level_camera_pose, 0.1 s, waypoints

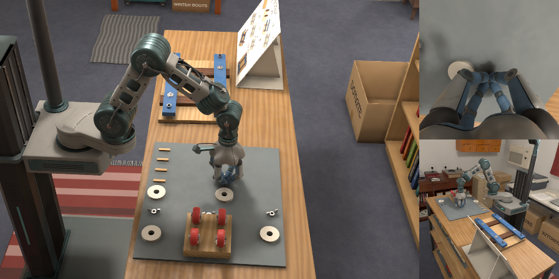R 81 1275 1243, 0 100 0, 59 0 81, 8, tips 0 -13 157, 13 0 157, 0 14 157, -15 0 157. Base. Camera 1308, 2 67 75, 100 -2 0
R520819561500600500559500581008t500500500i500500500m500500500r500500500 B500500500

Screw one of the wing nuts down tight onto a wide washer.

R520809566500600500560500580000t500504498i495500497m500495497r505500497
